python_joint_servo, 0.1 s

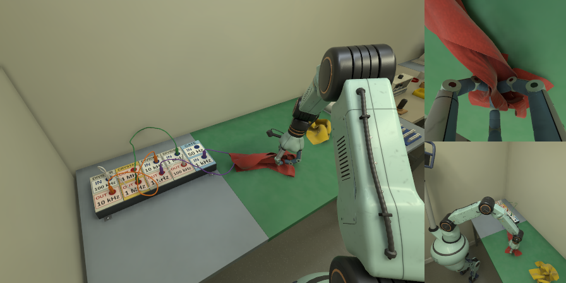R joints 63 48 88 18 47 33, 246 -470 15, 5 14 -99, -31 -94 -14, 7, tips 0 -16 134, 10 4 132, -8 3 129. Torso joints 273. Base. Camera 136 206 671, 43 -62 -66, -81 -58 1
arm.servo_j([1.091, 0.831, 1.545, 0.311, 0.829, 0.575])
arm.gripper.move(0.007)
arm.move_thumb(0.000, -0.016, 0.134)
arm.move_index(0.010, 0.004, 0.132)
arm.move_middle(-0.008, 0.003, 0.129)
torso.move(0.273)
base.move(0.000, 0.000, 0.000)

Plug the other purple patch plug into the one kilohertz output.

arm.servo_j([1.093, 0.833, 1.544, 0.310, 0.827, 0.574])
arm.gripper.move(0.045)
arm.move_thumb(0.000, -0.034, 0.140)
arm.move_index(0.030, 0.017, 0.140)
arm.move_middle(-0.030, 0.017, 0.140)
